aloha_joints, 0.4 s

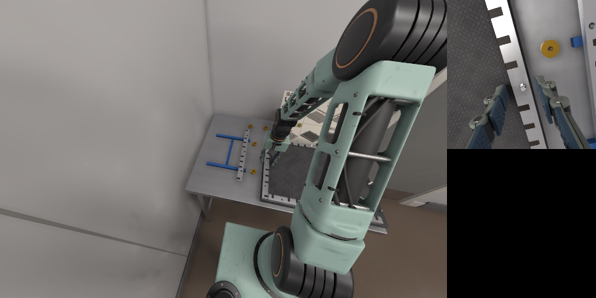R joints 3 32 6 119 -7 30 9, 450 18 79, 0 0 -100, 0 100 0, 42. Torso joints 435. Base. Head 12 52. Camera -6 151 714, 60 13 -79, 21 -98 0
[0.050, 0.561, 0.112, 2.070, -0.126, 0.521, 0.158, 0.30, 0.435, 0.000, 0.000, 0.000, 0.210, 0.908]

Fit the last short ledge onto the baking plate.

[-0.189, 0.394, -0.006, 2.205, -0.252, 0.323, 0.419, 0.30, 0.435, 0.000, 0.000, 0.000, 0.210, 0.908]
